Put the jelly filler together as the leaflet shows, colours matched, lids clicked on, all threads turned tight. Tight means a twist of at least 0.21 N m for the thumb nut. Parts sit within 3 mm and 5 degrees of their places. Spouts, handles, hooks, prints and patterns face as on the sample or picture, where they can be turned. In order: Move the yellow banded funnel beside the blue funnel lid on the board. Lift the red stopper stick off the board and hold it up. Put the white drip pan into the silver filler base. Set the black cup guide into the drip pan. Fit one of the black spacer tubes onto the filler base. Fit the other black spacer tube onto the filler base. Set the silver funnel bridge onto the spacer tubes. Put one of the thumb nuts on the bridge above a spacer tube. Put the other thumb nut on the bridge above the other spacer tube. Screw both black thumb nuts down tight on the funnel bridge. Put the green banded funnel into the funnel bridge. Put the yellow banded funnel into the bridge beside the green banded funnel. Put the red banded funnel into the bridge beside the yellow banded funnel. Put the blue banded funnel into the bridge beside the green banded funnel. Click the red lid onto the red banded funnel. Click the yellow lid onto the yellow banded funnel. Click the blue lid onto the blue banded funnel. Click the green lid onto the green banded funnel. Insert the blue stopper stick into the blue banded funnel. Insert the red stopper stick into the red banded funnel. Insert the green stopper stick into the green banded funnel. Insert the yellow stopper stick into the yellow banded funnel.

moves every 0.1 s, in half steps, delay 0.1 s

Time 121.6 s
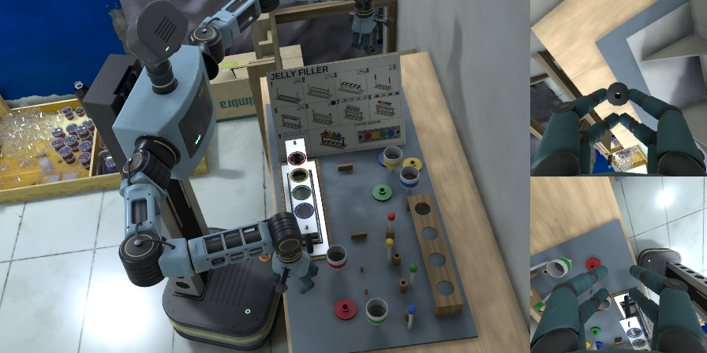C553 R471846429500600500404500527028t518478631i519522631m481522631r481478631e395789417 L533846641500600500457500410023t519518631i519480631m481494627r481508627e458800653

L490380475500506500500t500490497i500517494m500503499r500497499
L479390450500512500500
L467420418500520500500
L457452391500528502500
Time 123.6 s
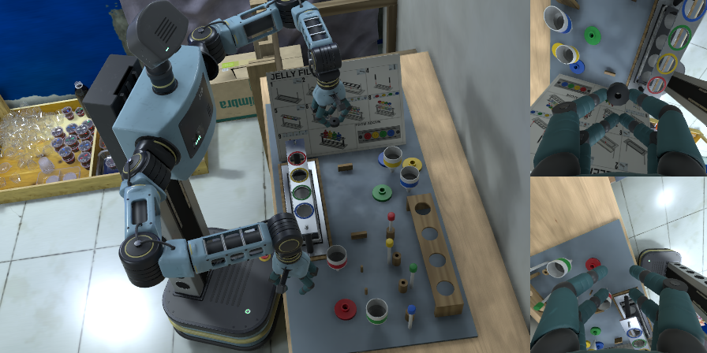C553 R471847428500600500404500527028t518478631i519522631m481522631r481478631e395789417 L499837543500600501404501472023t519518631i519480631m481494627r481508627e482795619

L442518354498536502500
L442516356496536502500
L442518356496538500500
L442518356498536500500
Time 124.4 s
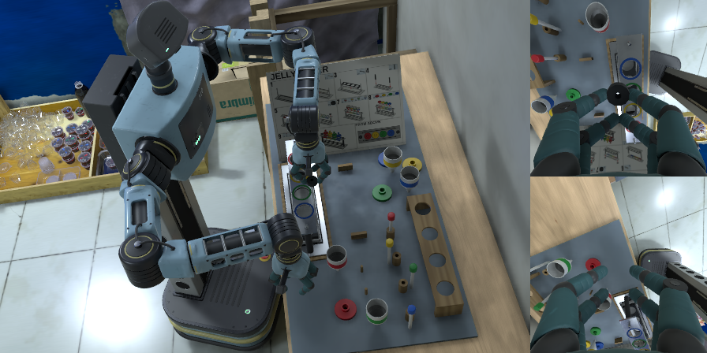C553 R471847428500600500404500527028t518478631i519522631m481522631r481478631e395789417 L483842500500600501400499508023t519518631i519480631m481494627r481508627e481795576

R498498504 L464534411496524500500
L476542446
L488540475
L495530492
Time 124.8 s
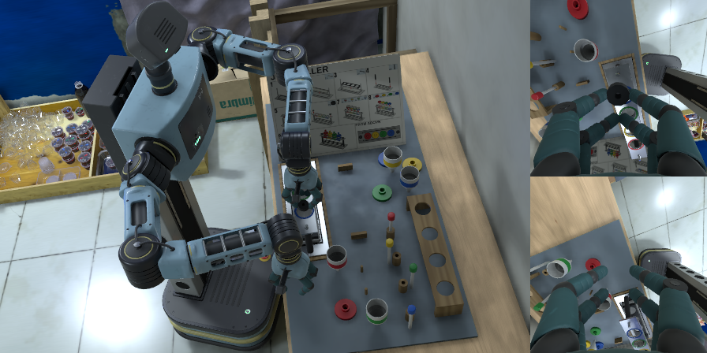C553 R471847428500600500404500527028t518478631i519522631m481522631r481478631e395789417 L479848488500600500402500519023t519518631i519480631m481494627r481508627e477798565

L496518498
hold
hold
hold
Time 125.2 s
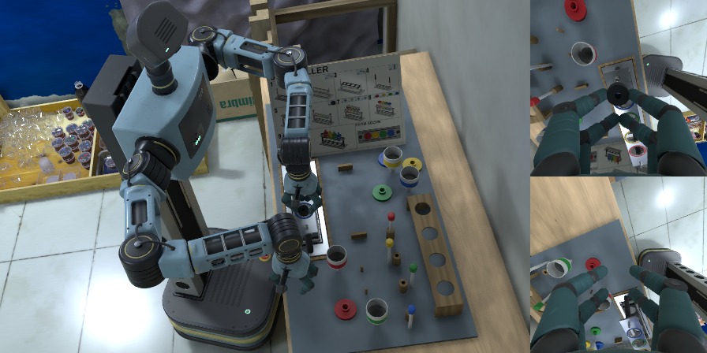C553 R471847428500600500404500527028t518478631i519522631m481522631r481478631e395789417 L479850488500600500402500519023t519518631i519480631m481494627r481508627e476799565

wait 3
L500498504
L499498508
hold
hold
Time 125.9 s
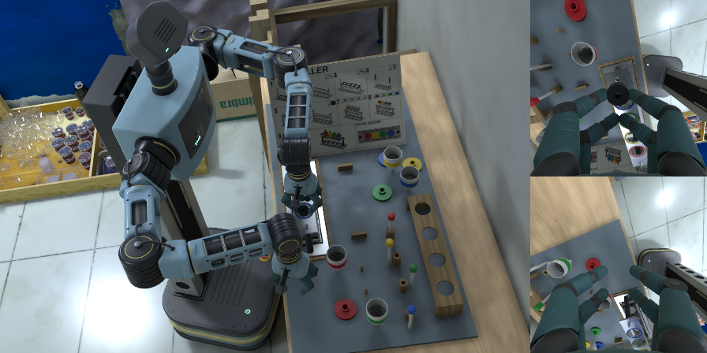C553 R471847428500600500404500527028t518478631i519522631m481522631r481478631e395789417 L479850488500600500402500519023t519518631i519480631m481494627r481508627e477799565

hold
hold
L498514502
L500532502
L500556502502500498500
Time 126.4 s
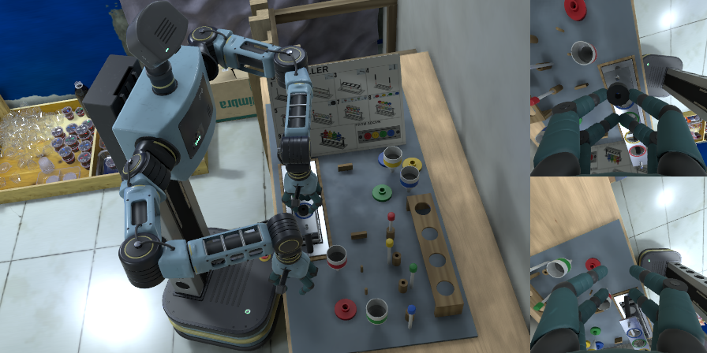C553 R471847428500600500404500527028t518478631i519522631m481522631r481478631e395789417 L479852488500600500402500519023t519518631i519480631m481494627r481508627e477800565

L502570502
L500570502
L500560502500500498500t500492498i500516494
L500542504
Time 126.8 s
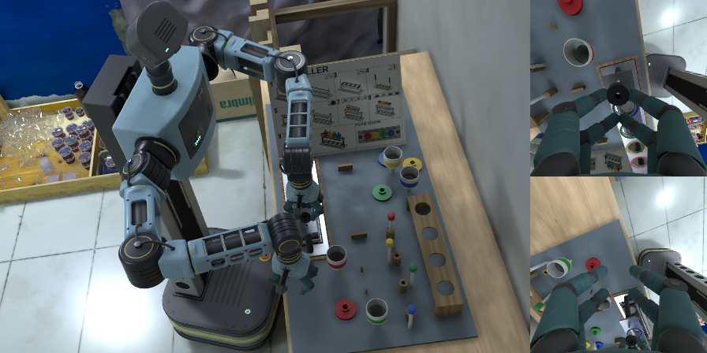C553 R471847428500600500404500527028t518478631i519522631m481522631r481478631e395789417 L479863488500600501402500519023t519519631i519480631m481494627r481508627e476804565

L498528504
hold
Li500514495m500501500r500499500
hold
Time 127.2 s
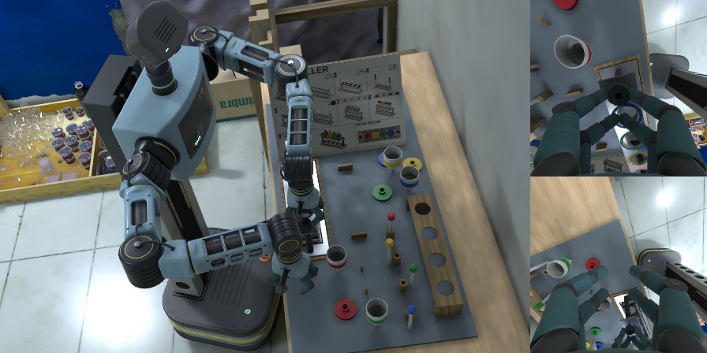C553 R471847428500600500404500527028t518478631i519522631m481522631r481478631e395789417 L479866488501600501402501519023t519519631i519480631m481494627r481508627e476806565

hold
Lt500492498r500499500
Li500513496m500500499r500500499
L498500502m500499500r500501500
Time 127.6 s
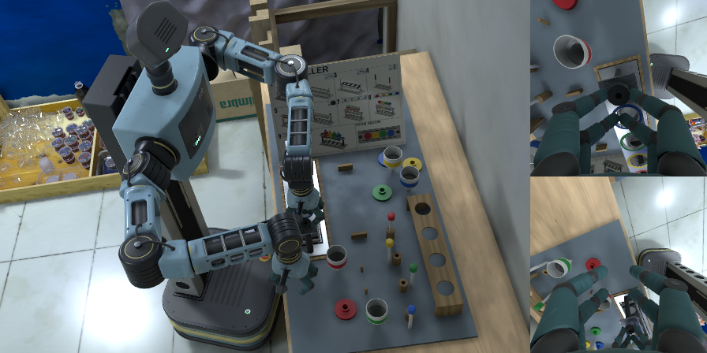C553 R471847428500600500404500527028t518478631i519522631m481522631r481478631e395789417 L479866488501600501402501519023t519519631i519480631m481494628r481508628e476806565

L500504502t500493498i500512496
L500508502
L500508504
L498508504t500492498i500513496
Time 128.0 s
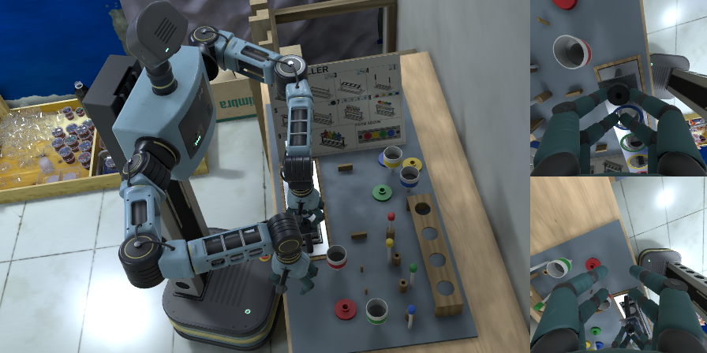C553 R471847428500600500404500527028t518478631i519522631m481522631r481478631e395789417 L479867488501600501402501519023t519519631i519480631m481493628r481509628e476806564

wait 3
Lt500495498i500509497
Lt500498500i500503499
Lt500501500i500499500m500499500r500501500
Lt500504500i500497500m500497500r500503500
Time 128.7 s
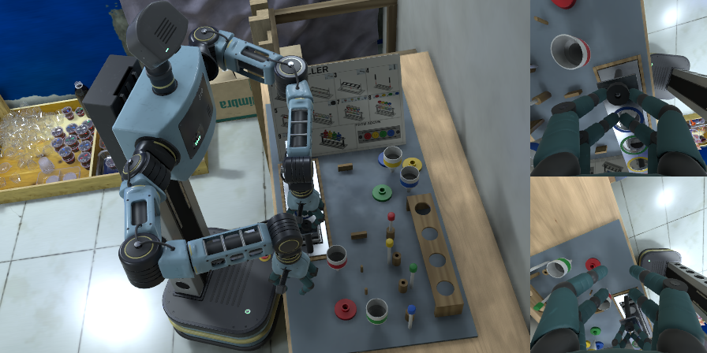C553 R471847428500600500404500527028t518478631i519522631m481522631r481478631e395789417 L479868488501600501402501519026t519520632i519478631m481493628r481510628e476807565

Lt500505500i500496500m500494501r500506501
Lt500509499i500491499m500484502r500514502
Lt500506500i500494500m500484503r500514503
Lt500503500i500498500m500487502r500511502
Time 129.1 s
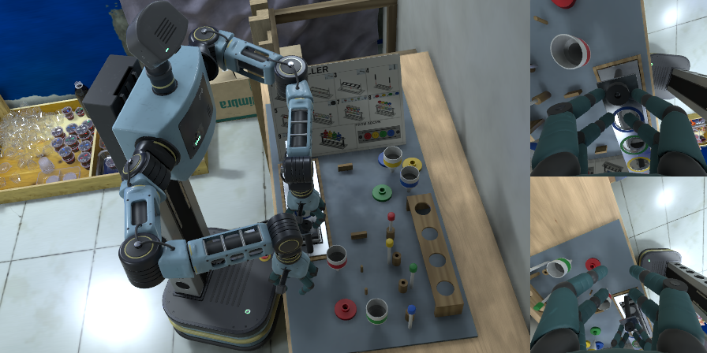C553 R471847428500600500404500527028t518478631i519522631m481522631r481478631e395789417 L479868488501600501402501519041t519528631i519471631m481479630r481522630e476807565

Lm500492501r500507501
hold
L500496502
L500482504
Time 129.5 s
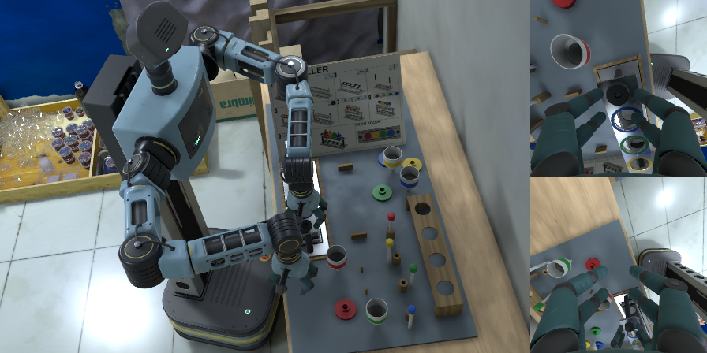C553 R471847428500600500404500527028t518478631i519522631m481522631r481478631e395789417 L479868488501600501402501519040t519528631i519472631m481474631r481527631e476807565

L499466508498498500500
L502452534498492500500
L504444564498486500500t500501500i500499500m500498501r500502501
L507446601500480500500
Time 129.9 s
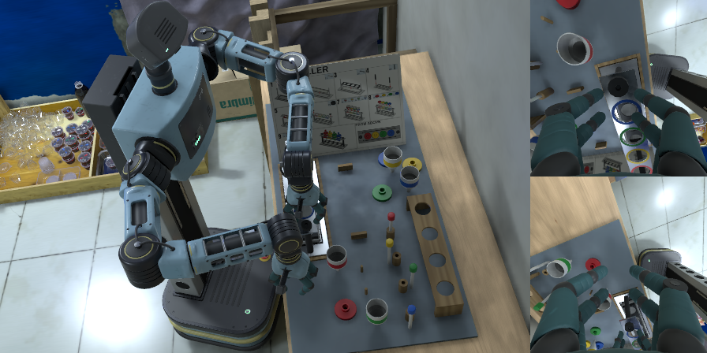C553 R471847428500600500404500527028t518478631i519522631m481522631r481478631e395789417 L480861494501600500401501514040t519528631i519472631m481473631r481528631e479804569

L510452625500476500500
L511456639502472500500
L510460645502470500500
L510460647502470502500
